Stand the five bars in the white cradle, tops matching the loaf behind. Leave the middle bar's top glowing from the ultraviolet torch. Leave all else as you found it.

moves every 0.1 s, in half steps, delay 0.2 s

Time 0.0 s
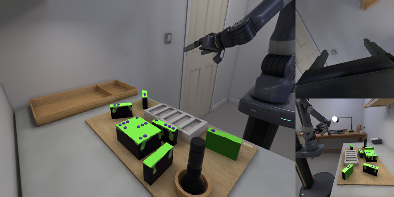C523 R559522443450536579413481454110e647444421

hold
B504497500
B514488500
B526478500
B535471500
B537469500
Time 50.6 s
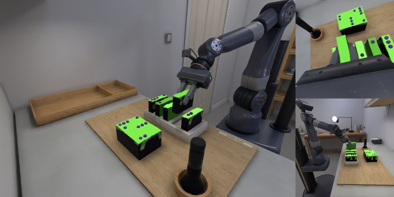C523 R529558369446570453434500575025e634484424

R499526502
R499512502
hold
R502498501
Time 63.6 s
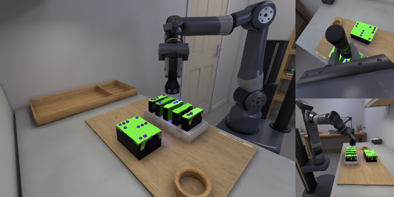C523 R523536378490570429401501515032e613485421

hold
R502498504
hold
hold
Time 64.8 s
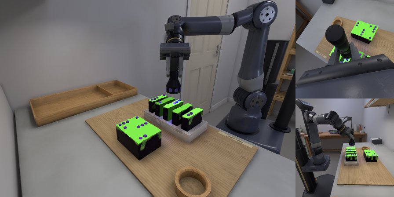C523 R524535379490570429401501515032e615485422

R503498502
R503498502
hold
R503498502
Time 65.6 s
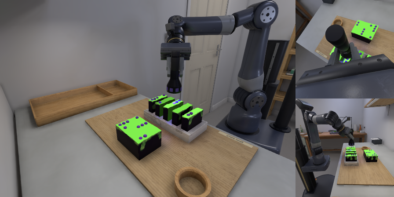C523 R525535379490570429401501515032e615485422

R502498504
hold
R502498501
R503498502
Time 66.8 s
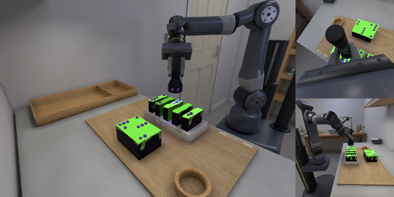C523 R526535380490570429401501515032e617485422

hold
R500500500
hold
hold
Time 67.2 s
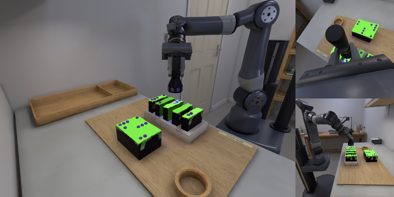C523 R526535380490570429401501515032e617485422

hold
R502498501
hold
R503498502
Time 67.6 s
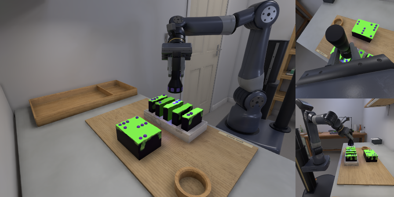C523 R526536380490570429401501515032e616485422

hold
R503500502
R502500504
hold
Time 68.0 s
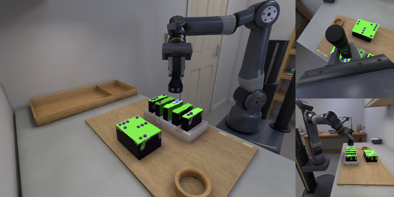C523 R527535380490570429401501515032e617485422

R503498502
hold
hold
R502500501
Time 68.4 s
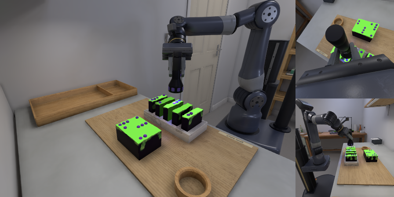C523 R527536381490570429401501515032e617485422

R503500502
R502498504
hold
R502498501
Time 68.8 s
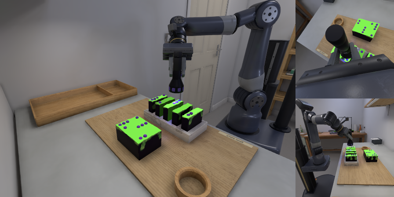C523 R528536381490570429401501515032e618484422

R503498502
hold
hold
R503500502
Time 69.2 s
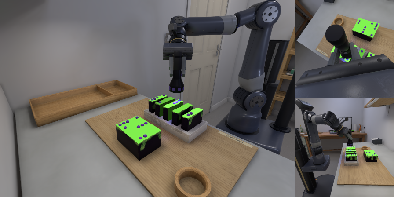C523 R528536382490570429401501515032e618484422

hold
R503498502
hold
R502498501
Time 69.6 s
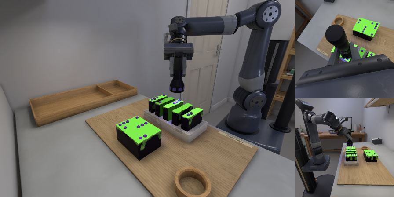C523 R528536382490570429401501515032e618484422

R502498501
R503498502
hold
R502498504
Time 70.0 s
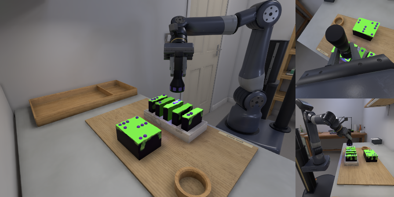C523 R529536382490570429401501515032e619484422

hold
R502498501
R502498501
R503500502
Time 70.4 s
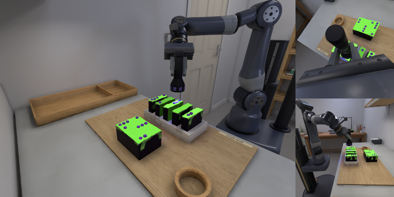C523 R529536383490570429401501515032e619484422

R503500502
hold
R502498501
R503498502
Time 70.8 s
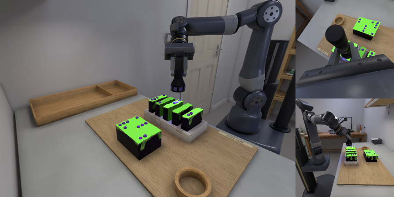C523 R529536383490570429401501515032e619484422

hold
hold
R500498503
R502498504
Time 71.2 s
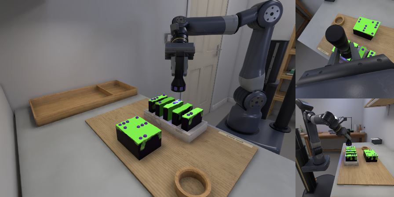C523 R530536383490570429401501515032e620484422

hold
R503500502
hold
hold
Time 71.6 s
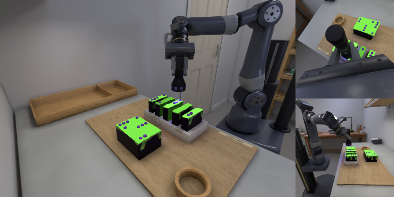C523 R530535384490570429401501515032e620484422

R502498501
R503498502
hold
R503498502
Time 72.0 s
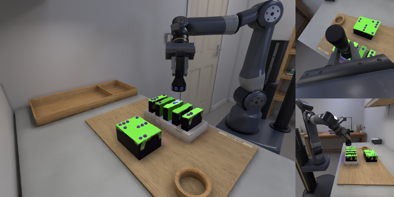C523 R530536384490570429401501515032e620484422

hold
hold
hold
R492500494499498502500
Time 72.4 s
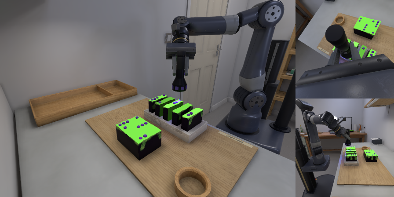C523 R531535384490570429401501515032e621484422

R481500482499492502500
R468498463500484500500
R459496447500478500500
R462498429500474500500
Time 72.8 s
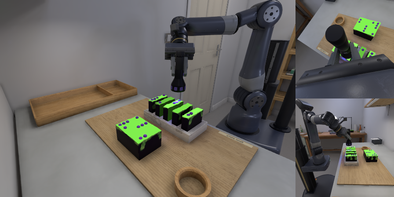C523 R529536382492570429401501512032e618484422

R471498416500472500500
R490498410499470502500
R508498408497470500500
R523496408497472500500
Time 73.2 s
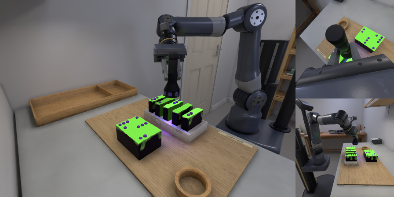C523 R521536367506570429400501493032e602488419

R530498411500472500500
R532500412500470500500
R530506411498470499500
R526520411497470500500
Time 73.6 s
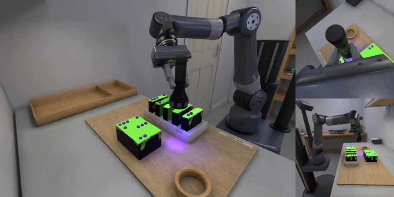C523 R525536347521570432404501471032e594491411

R517534409499470502500
R504548410500472500500
R492558417498474499500
R485562434498478499500
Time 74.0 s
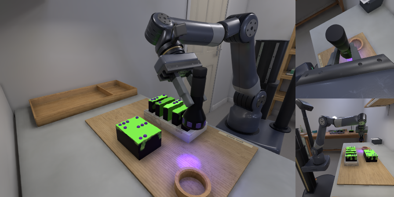C523 R530540327536570438414500449032e585498401

R485562455500484500500
R490562476499492502500
R496562492
R499556502
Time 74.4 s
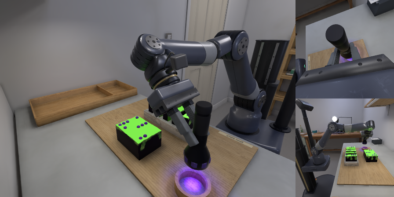C523 R528554311547570446424501435032e573511388

R499550502
R499534502
R500520503
R500508503
